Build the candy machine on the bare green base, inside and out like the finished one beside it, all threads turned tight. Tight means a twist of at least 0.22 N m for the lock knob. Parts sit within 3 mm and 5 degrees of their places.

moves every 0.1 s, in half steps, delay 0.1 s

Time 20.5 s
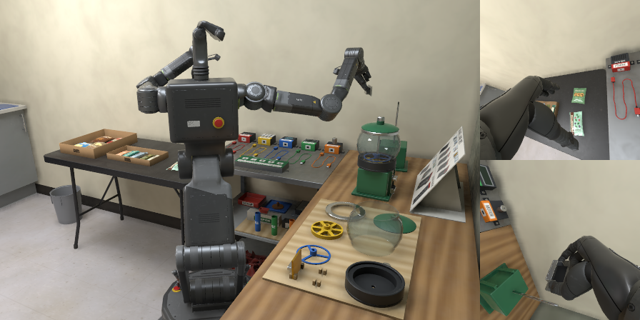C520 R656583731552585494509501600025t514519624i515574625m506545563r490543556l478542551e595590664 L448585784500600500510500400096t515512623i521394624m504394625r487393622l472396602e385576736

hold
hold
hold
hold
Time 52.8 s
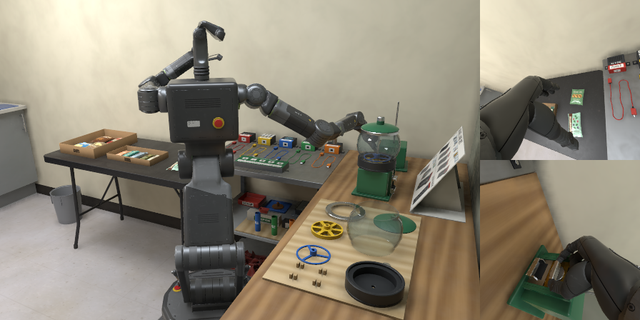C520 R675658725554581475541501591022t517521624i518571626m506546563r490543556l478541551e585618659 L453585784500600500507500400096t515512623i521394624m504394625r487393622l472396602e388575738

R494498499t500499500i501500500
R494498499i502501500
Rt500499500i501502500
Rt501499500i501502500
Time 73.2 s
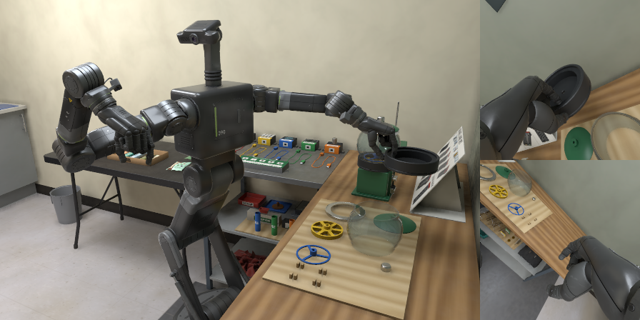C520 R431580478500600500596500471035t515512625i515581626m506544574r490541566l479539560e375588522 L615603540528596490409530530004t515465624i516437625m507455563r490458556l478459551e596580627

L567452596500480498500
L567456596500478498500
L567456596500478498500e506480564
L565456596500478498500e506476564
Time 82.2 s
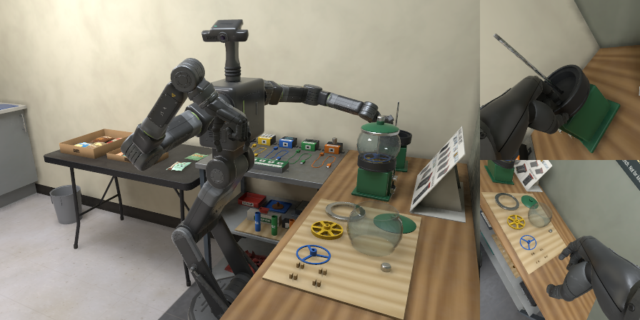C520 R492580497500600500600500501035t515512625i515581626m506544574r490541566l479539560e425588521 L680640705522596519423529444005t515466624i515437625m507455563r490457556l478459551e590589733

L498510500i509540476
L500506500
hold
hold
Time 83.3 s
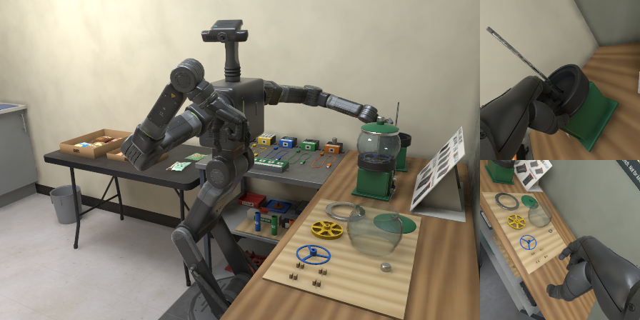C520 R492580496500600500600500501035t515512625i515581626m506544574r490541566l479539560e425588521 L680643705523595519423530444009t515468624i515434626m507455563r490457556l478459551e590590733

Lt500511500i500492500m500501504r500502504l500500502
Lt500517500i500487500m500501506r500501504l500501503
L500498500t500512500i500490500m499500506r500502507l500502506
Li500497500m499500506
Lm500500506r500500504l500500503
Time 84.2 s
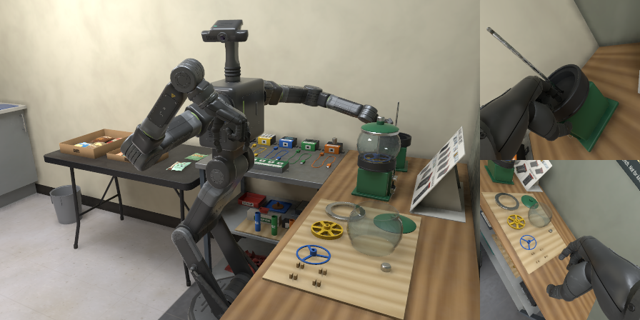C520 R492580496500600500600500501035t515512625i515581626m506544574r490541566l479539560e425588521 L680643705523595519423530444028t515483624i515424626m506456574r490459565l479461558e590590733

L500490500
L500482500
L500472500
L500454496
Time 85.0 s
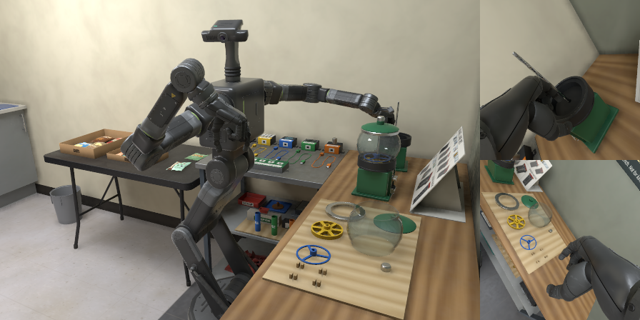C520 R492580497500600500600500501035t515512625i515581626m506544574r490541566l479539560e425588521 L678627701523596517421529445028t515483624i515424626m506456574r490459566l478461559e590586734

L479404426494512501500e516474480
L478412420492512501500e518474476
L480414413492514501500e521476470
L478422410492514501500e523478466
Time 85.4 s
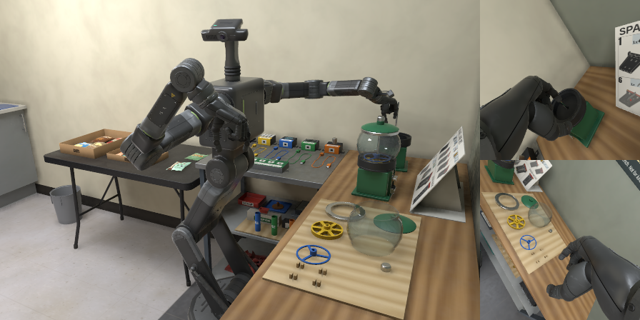C520 R492580496500600500600500501035t515512625i515581626m506544574r490541566l479539560e425588521 L674609686524596511417527450028t515483624i515424626m506456574r490459566l478461559e592581731

L475424408492514501500
L475426408492514501500
L475428406492516501500
L475434406492516501500
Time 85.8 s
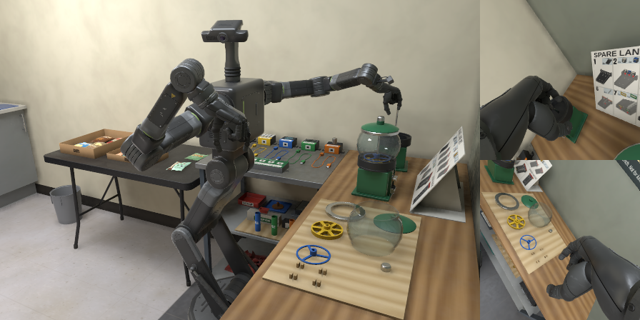C520 R492580496500600500600500501035t515512625i515581626m506544574r490541566l479539560e425588521 L669594668525597504413524458028t515483624i515424626m506456574r490459566l478461559e597577723

L471438404490516501500
L467446401490516503500e521470440
L460452397490518503500
L454464398490518503500
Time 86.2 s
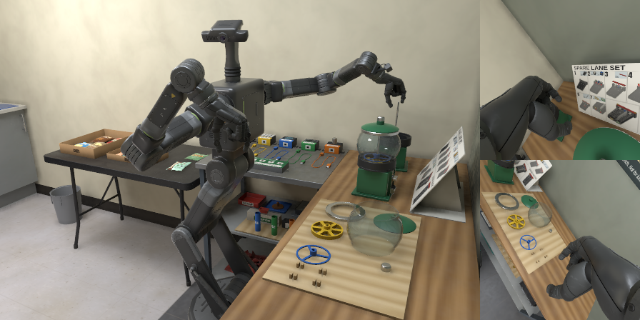C520 R492580496500600500600500501035t515512625i515581626m506544574r490541566l479539560e425588521 L663582648523597495408521466028t515483624i515424626m506456574r490459566l478461559e601573711

L448476398490520501500
L445490401488520503500
L441506403488520503500e509504449
L435520408488518503500e508508451
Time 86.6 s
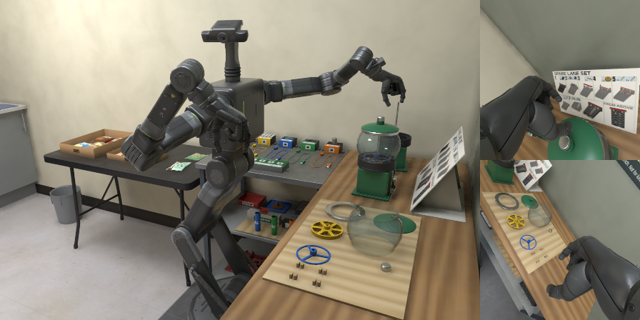C520 R492580496500600500600500501035t515512625i515581626m506544574r490541566l479539560e425588521 L652579627521597486404517477028t515483624i515424626m506456574r490459566l478461559e604570700

L431532410490518503500e506516457
L430544418490518505500e506524459
L431554424490518505500e503528466
L429562430492518505500e503538466
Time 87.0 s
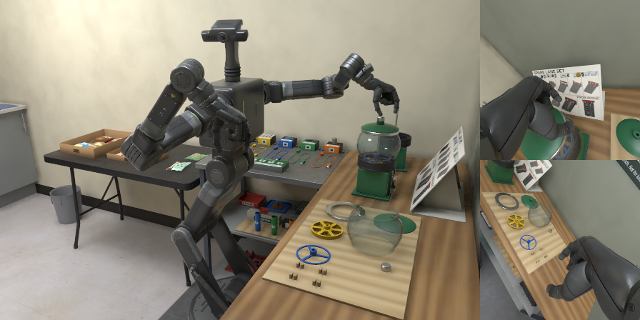C520 R492580496500600500600500501035t515512625i515581626m506544574r490541566l479539560e425588521 L638585609516596477402514488028t515483624i515424626m506456574r490459566l478461559e605573691

Re500500500 L430568434492516505500e501542464
L428574438492516505500e499546466
L428568438490514505500
L430578440492516505500
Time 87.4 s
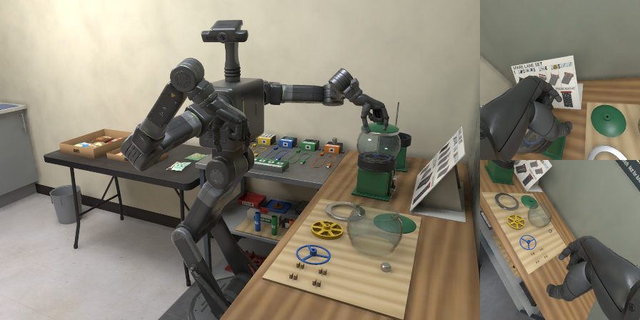C520 R492580496500600500600500501035t515512625i515581626m506544574r490541566l479539560e425588521 L623599596511595471401511499028t515483624i515424626m506456574r490459566l478461559e605581685

L430574438492516505500
L430574438492516505500
L428574438492514505500
L428574438492514505500e484544455
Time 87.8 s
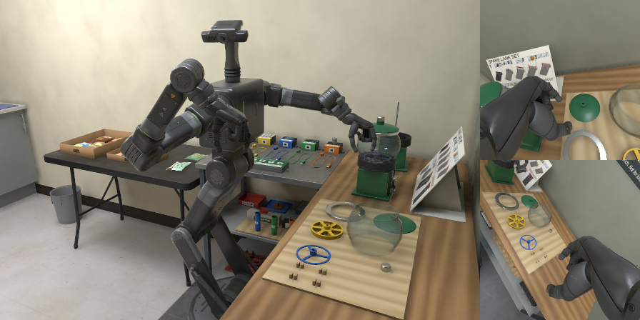C520 R492580496500600500600500501035t515512625i515581626m506544574r490541566l479539560e425588521 L609614583504594465401508509028t515483624i515424626m506456574r490459566l478461559e604591677

L430572440492516505500e482538457
L432574440493516507500
L430576440495516507500
L430574440494514505500
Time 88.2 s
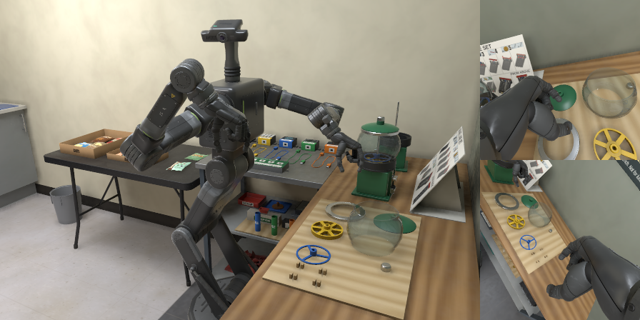C520 R492580496500600500600500501035t515512625i515581626m506544574r490541566l479539560e425588521 L595629571497592461402504518028t515483624i515424626m506456574r490459566l478461559e600599669

L430574440492514505500
L434578442493514507500e466544457
L437584444495514507500e464542457
L447580453494512505500e465540465
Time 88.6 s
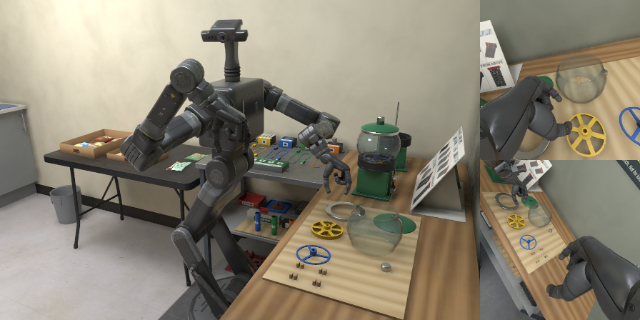C520 R492580496500600500600500501035t515512625i515581626m506544574r490541566l479539560e425588521 L581644559489590459404501528028t515483624i515424626m506456574r490459566l478461559e593609660

L459574466496510502500e468538475
L476560482e477530486
L491546493498502502500e483522494
L498532500e490514499
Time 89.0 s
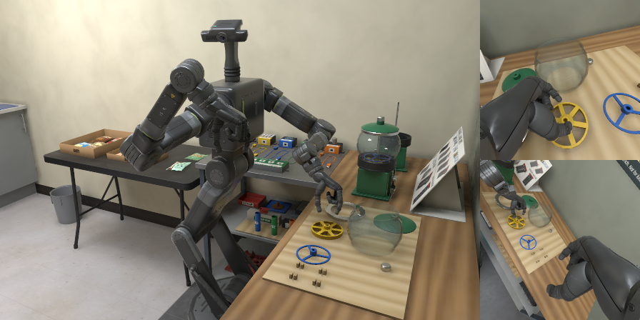C520 R492580496500600500600500501035t515512625i515581626m506544574r490541566l479539560e425588521 L573658552486589458406501533028t515483624i515424626m506456574r490459566l478461559e587616655

L502518502
L502510504
hold
hold
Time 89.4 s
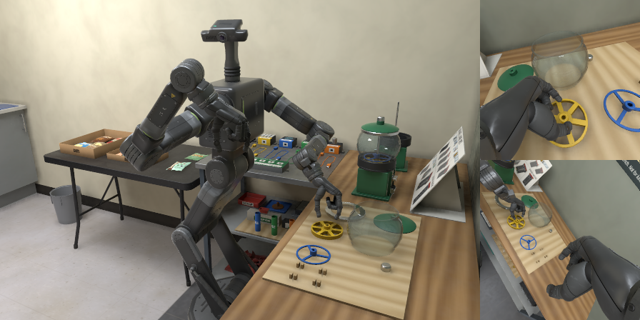C520 R492580496500600500600500501035t515512625i515581626m506544574r490541566l479539560e425588521 L573662552485589457406500533028t515483624i515424626m506456574r490459566l478461559e586618655

L500498502
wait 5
L502498504
hold
hold
L500498502
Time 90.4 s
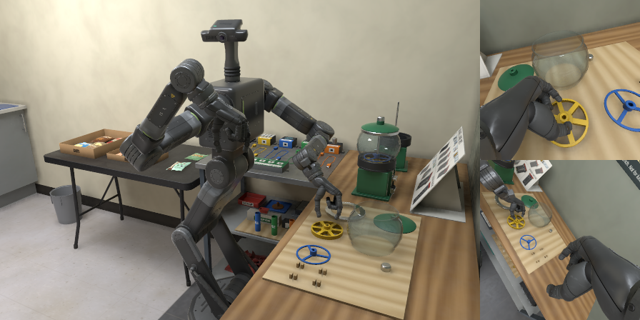C520 R492580496500600500600500501035t515512625i515581626m506544574r490541566l479539560e425588521 L573662552485589457406500533028t515483624i515424626m506456574r490459566l478461559e586618656

L500502502t500497500i500503500
L500522504t500496500i500505499r500500499
L501542506500500498500t501486498i502515497m500500498r500500498l500500499
L501542506t500499500i500503500m500500501r500501500l501500500
L500528504i499497501m500500501
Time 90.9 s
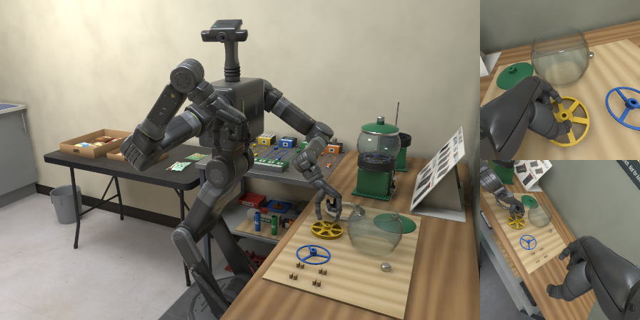C520 R492580496500600500600500501035t515512625i515581626m506544574r490541566l479539560e425588521 L573666553485589457406500533020t516478624i516430625m506456573r490459565l478461559e585620656

L500516502r500500501l500500501
L500512500
L500506500
L500502502i500499500
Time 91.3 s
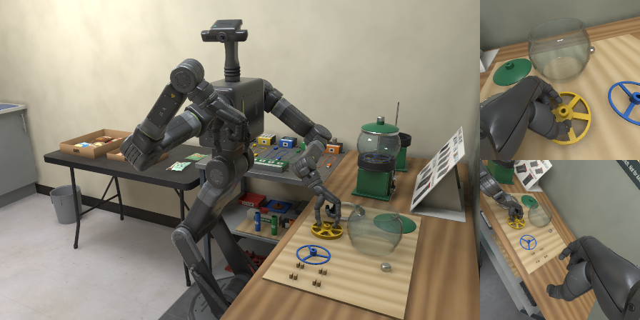C520 R492580496500600500600500501035t515512625i515581626m506544574r490541566l479539560e425588521 L573671553486589457406501533023t515480624i515428626m506456574r490460566l479461559e584622657

hold
hold
L502500502
hold
hold
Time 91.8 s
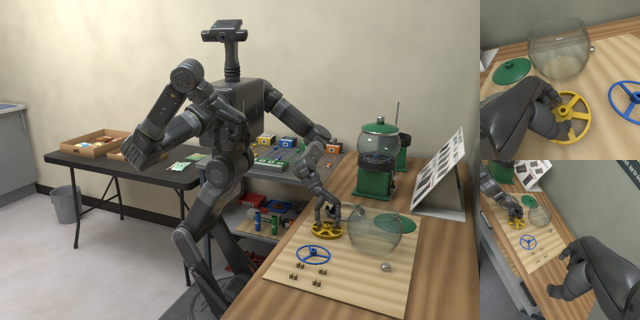C520 R492580496500600500600500501035t515512625i515581626m506544574r490541566l479539560e425588521 L573672553486589457406501533024t515480624i515427626m506456574r490460566l478461560e584623657

L500498502t500495500i500506500
hold
Li500506499
L502500502t499497500i500507499
Lt499497500
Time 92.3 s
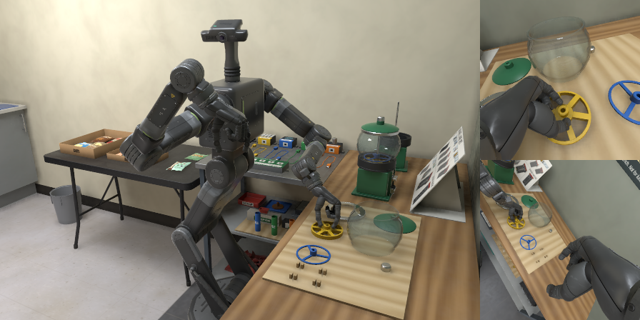C520 R492580496500600500600500501035t515512625i515581626m506544574r490541566l479539560e425588521 L573672553486589457406501533017t515476624i515432626m506456574r490460566l478461560e584623657

Lt500497500i500504500
Lt500496500i500501500
Lt500496500i500498500
Lt500496500
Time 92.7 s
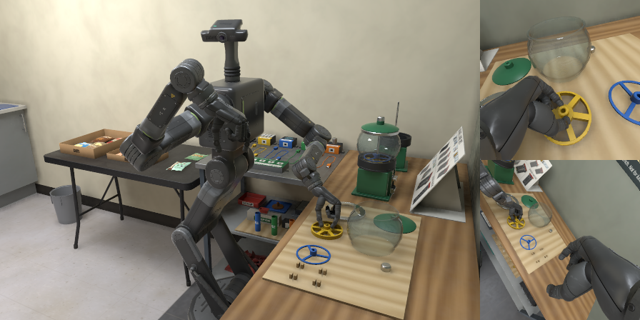C520 R492580496500600500600500501035t515512625i515581626m506544574r490541566l479539560e425588521 L573672553486589457406501533012t515473624i515436625m506456574r490460566l478461560e584623657

Lt500495500
Lt499497499i500503499
Lt500491497i501510497m500500497r500500498l501500498
Lt500486495i502516495r500500497
Lt501488496i502511497m500500497l501500497
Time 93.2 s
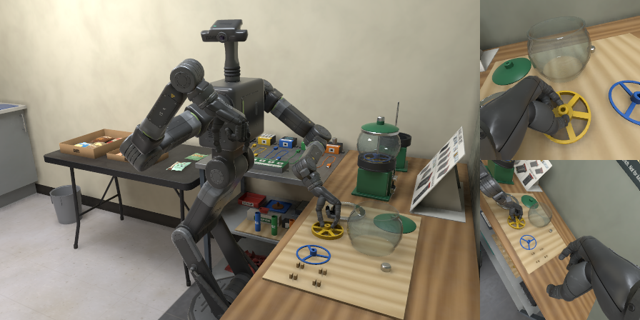C520 R492580496500600500600500501035t515512625i515581626m506544574r490541566l479539560e425588521 L573672553486589457406501533009t516469624i515436625m506456573r490460565l479461559e584623657

Lt501488496i502512497m500500497r500500497
L500498502t501489497i502510497m500500497r500500497l501500498
Lt501490497m500500497r500500497l500500498
Lm500500497r500500497l500500498
Lm500500497r500500497l500500498
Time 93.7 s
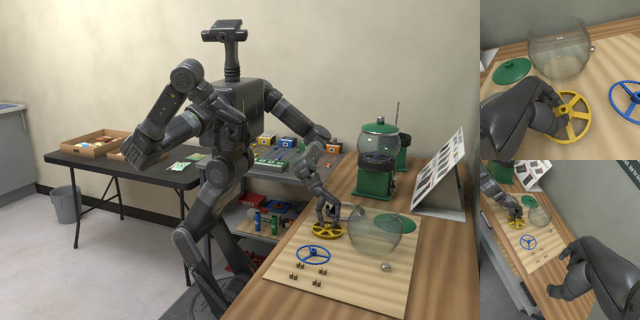C520 R492580496500600500600500501035t515512625i515581626m506544574r490541566l479539560e425588521 L573672553486589457406501533007t516468624i516437625m506456569r490460561l479461555e583623657

hold
L500492502m500500497r500499497l500499498
L500484502
L502472504e510484495
L503462506m500499498r499499499l500499499e514480497
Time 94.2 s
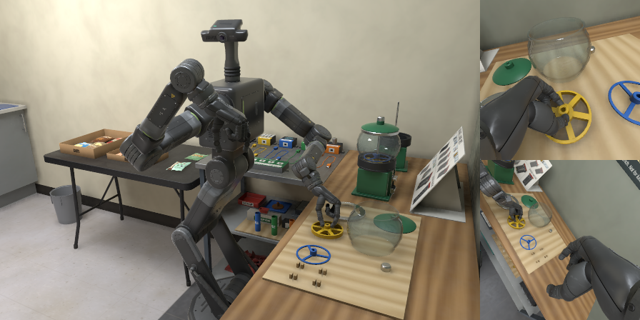C520 R492580496500600500600500501035t515512625i515581626m506544574r490541566l479539560e425588521 L573671553486589457406501533008t516468624i516437625m507456564r491459557l479460552e584623657

L503446514500498500500e518476502
L507430528500494502500t502487496i502513496r499499499l500499499e521476510
L512414545500490500500t502484495i502516495r500498499e528470521
L518404561500488500500t502481494i502518494e533466531
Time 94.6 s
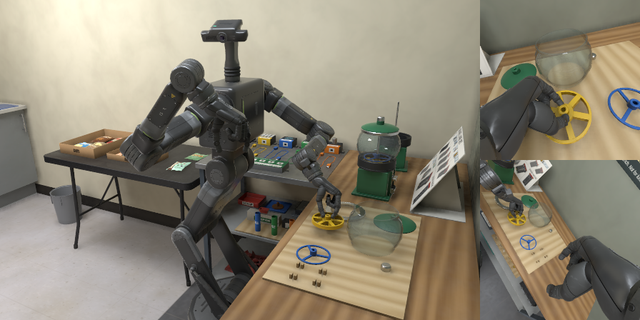C520 R492580496500600500600500501035t515512625i515581626m506544574r490541566l479539560e425588521 L574661555486589457405500532008t516468624i516437625m507455562r490458556l478459551e587618658

L521400570500486500500t502478492i503521492e533464535
L521402576500484500500t503476491i504523491e532464539
L522406582500484500500t503475490i505524490e528464540
L522408584500484500500i505525490e526464540
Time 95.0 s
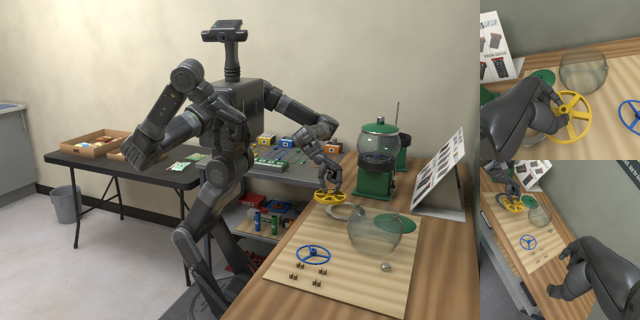C520 R492580496500600500600500501035t515512625i515581626m506544574r490541566l479539560e425588521 L578642568490589456403501522007t516468624i515437625m507455562r490457556l478458551e594612665

L524410584500482500500t503475490i502526489e526462540
L524410584502482502500t508477491i492525488e524460538
L524410586502482502500t515480492i493525488e524452540
L524410588500482500500t517477491i502525489e529428550
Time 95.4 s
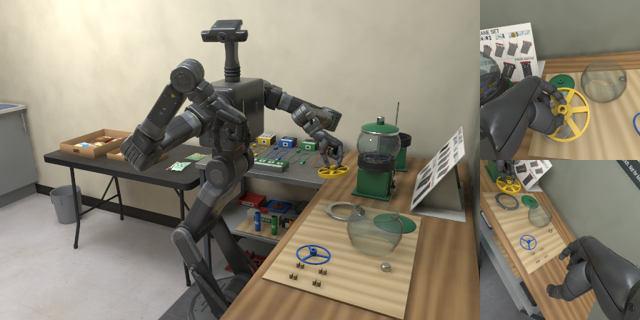C520 R492580496500600500600500501035t515512625i515581626m506544574r490541566l479539560e425588521 L583625584496589455401501511004t507465622i519438625m507455562r490457556l478458551e599604674

L526412588500482500500i503524490e529398556
L526412588500482500500t505473489i505523491e524378566
L530414590502482500500t497474489i504523490e513374577
Re500500500 L533416591500480500500t495475490i501525489e500378590
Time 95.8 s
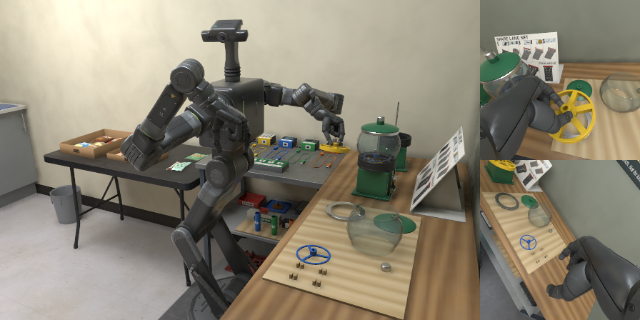C520 R492580496500600500600500501035t515512625i515581626m506544574r490541566l479539560e425588521 L588608601501589455400501499006t525467624i519438625m507455562r490457556l478458551e605587685

L539424591500480502500t499476490i498527487e485390600
L543428594500478502500i505525489e472402607
L549432594500478500500e465434602
L555438593500478500500e462464594
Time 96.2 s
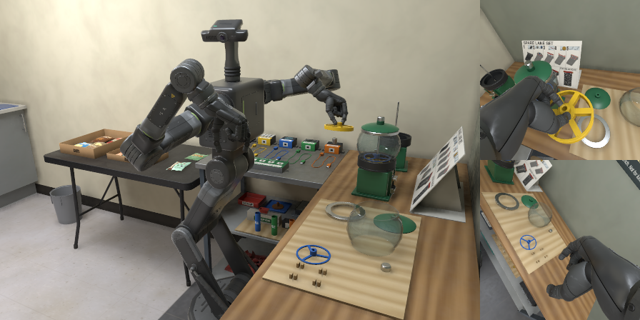C520 R492580496500600500600500501035t515512625i515581626m506544574r490541566l479539560e425588521 L595593618507589455401501485006t520467624i515438625m507455562r490457556l478458551e603565705

L563446595502476500500
L567454594502476500500
L571460594500476500500
L577466591500476500500t499476490
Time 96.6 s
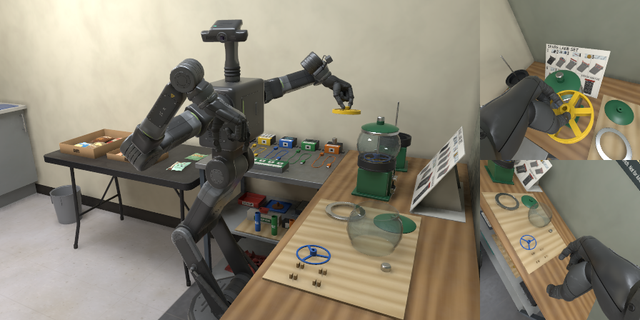C520 R491580496500600500600500501035t515512625i515581626m506544574r490541566l479539560e425588521 L607582636514589457405501470006t520467624i515438625m507455562r490457556l478458551e596561723

L581474591500474500500
L585482589500474500500
L586490586500474500500
L590494586500474498500e473510535
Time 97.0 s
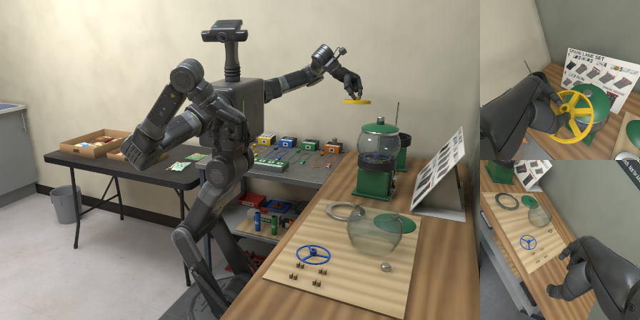C520 R491580496500600500600500501035t515512625i515581626m506544574r490541566l479539560e425588521 L623577654521589460411500455006t520467624i515438625m507455562r490457556l478458551e589564734

L592496586500474498500t498476490i505526489e477506528
L592498584500474498500
L592500582500474500500
L592500580502474500500
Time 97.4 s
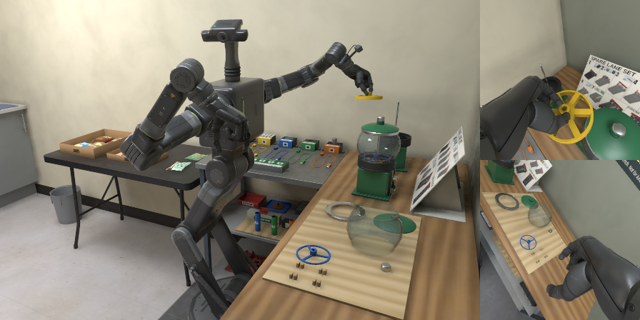C520 R492580496500600500600500501035t515512625i515581626m506544574r490541566l479539560e425588521 L641576670528589464420500440006t518467624i515438625m507455562r490457556l478458551e585567741

L592500580502474500500
L594500580500474498500
L592500580500474498500
L592498580500474498500e514494483
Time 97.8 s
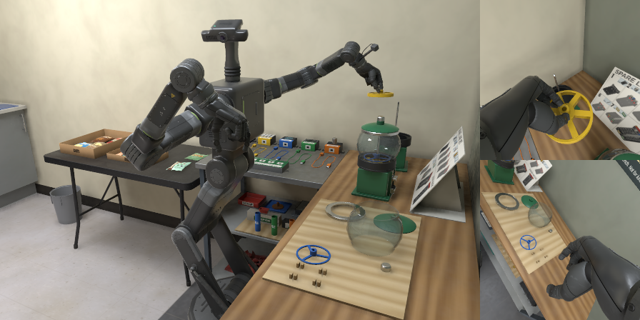C520 R492580496500600500600500501035t515512625i515581626m506544574r490541566l479539560e425588521 L659576686533589470432500427006t517467624i515438625m507455562r490457556l478458551e585568741

L592500580502474498500
L594504580502474498500
L594512578500474498500
L587518574500474500500
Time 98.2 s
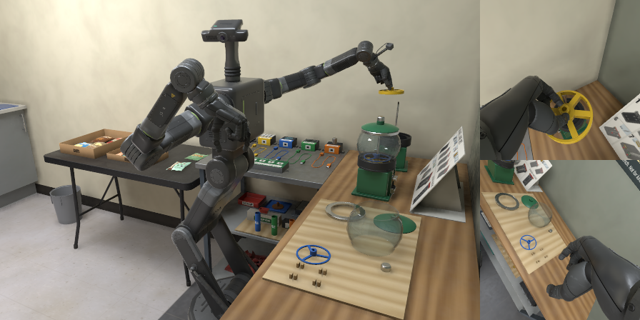C520 R492580497500600500600500501035t515512625i515581626m506544574r490541566l479539560e425588521 L677576703538589476445501416006t517467624i515438625m507455562r490457556l478458551e588567736

L570528560500480500500
L550536540502486498500
L528538518
L511532505500496498500
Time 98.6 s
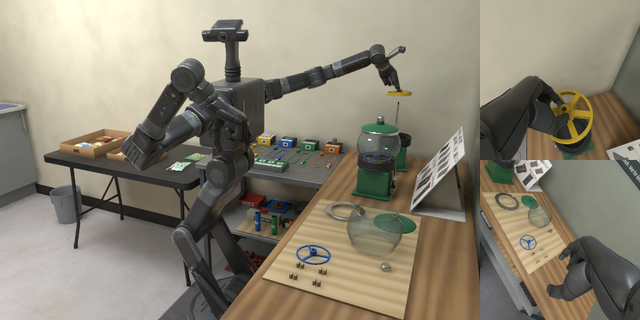C520 R492580496500600500600500501035t515512625i515581626m506544574r490541566l479539560e425588521 L692582715540590481457500409006t517467624i515438625m507455562r490457556l478458551e593567730

L502522500
L498512498
L500504498t500476490i505526488
hold
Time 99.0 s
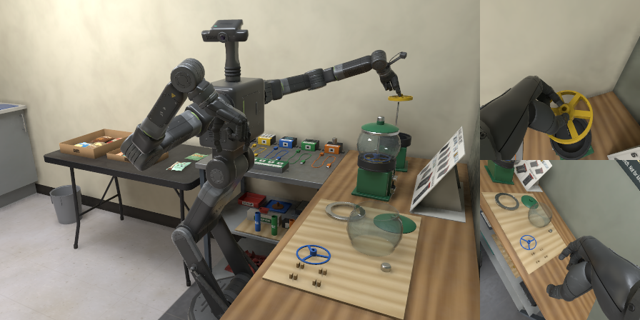C520 R492580497500600500600500501035t515512625i515581626m506544574r490541566l479539560e425588521 L693587716541589482459501409006t517467624i515438625m507455562r490457556l478458551e593569730

hold
hold
hold
hold
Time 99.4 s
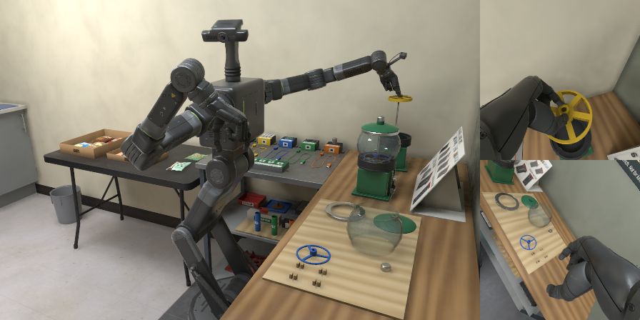C520 R492580497500600500600500501035t515512625i515581626m506544574r490541566l479539560e425588521 L693587716542589482459501409006t514467624i515438625m507455562r490457556l478458551e593569730

L498498498
hold
hold
Lt504476491
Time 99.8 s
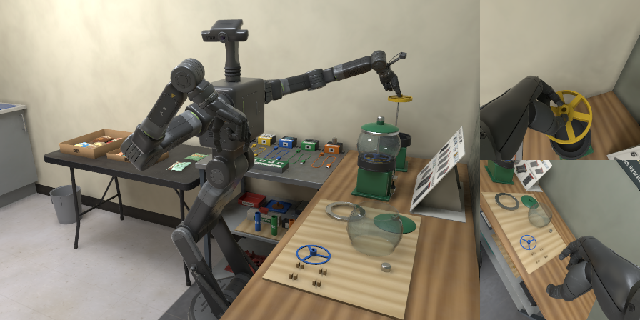C520 R492580497500600500600500501035t515512625i515581626m506544574r490541566l479539560e425588521 L693587716542589482459501409006t514467623i516438625m507455562r490457556l478458551e593569730

hold
hold
L500500500500496502500t505475490i505524489
L498504502500490504500
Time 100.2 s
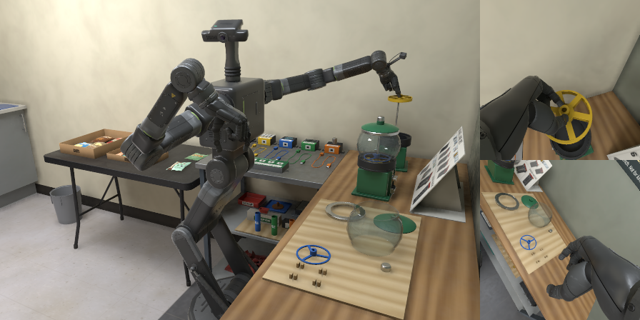C520 R492580497500600500600500501035t515512625i515581626m506544574r490541566l479539560e425588521 L693587716541589482459501409006t514468624i516439624m507455562r490457556l478458551e593569730

L496508502501486506500
L498510504
L500508502
L500508500
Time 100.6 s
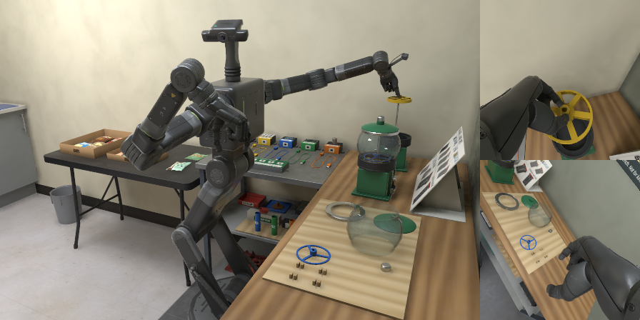C520 R492580496500600500600500501035t515512625i515581626m506544574r490541566l479539560e425588521 L693589716540590485465500406006t515468624i515439624m507455562r490457556l478458551e594569728

L498508500
L498510500
L500510500
L500508500
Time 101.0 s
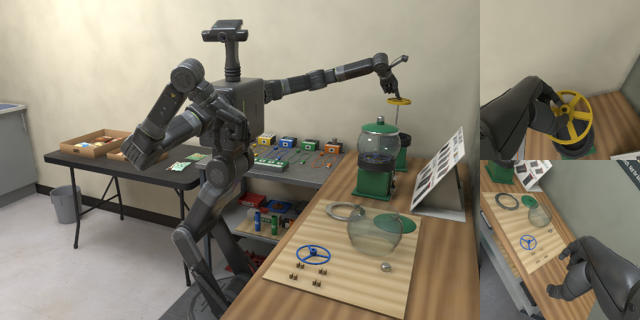C520 R492580497500600500600500501035t515512625i515581626m506544574r490541566l479539560e425588521 L693591716540590485465500406006t516468624i515439624m507455562r490457556l478458551e594570728

hold
hold
L500500502
hold
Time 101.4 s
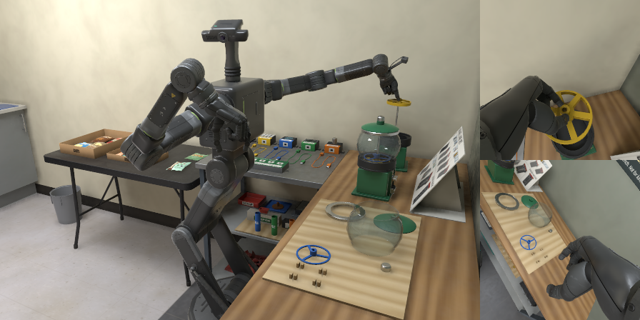C520 R492580497500600500600500501035t515512625i515581626m506544574r490541566l479539560e425588521 L693592716540590485465500406006t515468624i516439624m507455562r490457556l478458551e594571728

hold
hold
L500508500
L500520500
L500538500
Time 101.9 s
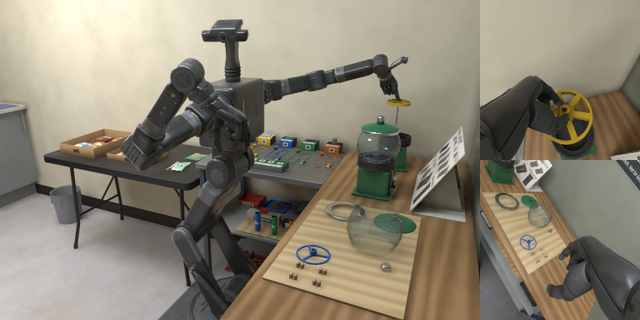C520 R492580497500600500600500501035t515512625i515581626m506544574r490541566l479539560e425588521 L693593716540590485465500406006t516468624i516439624m507455562r490457556l478458551e594571728

L502550500e495512509
L502568500e493516511
L502578500
L502586500
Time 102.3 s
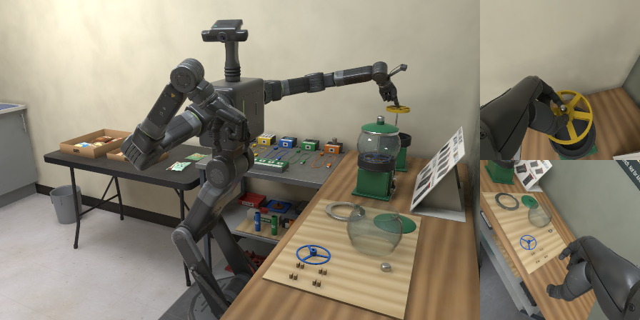C520 R492580497500600500600500501035t515512625i515581626m506544574r490541566l479539560e425588521 L693602716540590485465500406006t515468624i516439624m507455562r490457556l478458551e593573730

L502584500
L502584500
L502584500
L502586500
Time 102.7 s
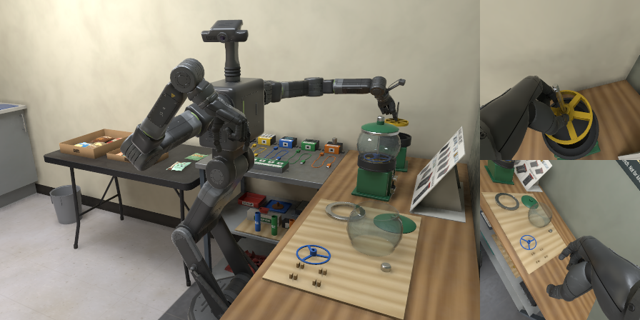C520 R492580497500600500600500501035t515512625i515581626m506544574r490541566l479539560e425588521 L693619716540590485465500406006t515468624i516439624m507455562r490457556l478458551e592579731

L502582500
L502568500t504474489i504523490e501516494
L502550500
L502532500
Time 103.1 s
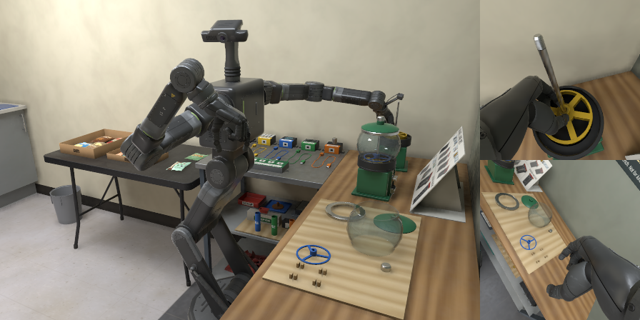C520 R492580497500600500600500501035t515512625i515581626m506544574r490541566l479539560e425588521 L693635716540590485465500406006t515468624i517439624m507455562r490457556l478458551e592584731

L504524500t508476491i498525489
L506518501
L506510501t511477491i498526488
Li503525489
